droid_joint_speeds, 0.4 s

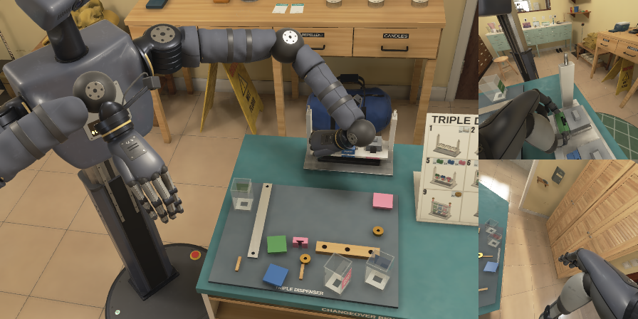R joints 112 30 -79 112 -101 97 -100, 484 -59 445, 0 0 -100, 100 0 0, 96, tips 15 -12 123, 21 106 124, 4 106 125, -13 107 122, -28 104 102. L joints 74 60 -105 65 102 -106 -128, 359 526 86, -31 40 -86, 79 61 0, 21, tips 15 -22 124, 15 -72 125, 7 -45 63, -10 -43 56, -22 -42 51. Torso joints 836. Base. Camera 1115 -274 1123, -60 39 -70, 63 77 -12

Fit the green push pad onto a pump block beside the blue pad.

[0.00, 0.00, 0.00, 0.00, 0.00, 0.00, 0.00, 0.00, 0.000, 0.000, 0.000, 0.000, 0.000, 0.000, 0.000, 0.000, 0.000, 0.000, 0.000, 0.000, 0.000, 0.000, 0.000, 0.00, 0.00, 0.00, 0.00, 0.00, 0.00, 0.00, 0.78, -0.003, 0.052, 0.012, -0.006, -0.052, 0.012, 0.000, 0.000, 0.000, 0.000, 0.000, 0.000, 0.000, 0.000, 0.000, 0.000, 0.000, 0.000, 0.000]
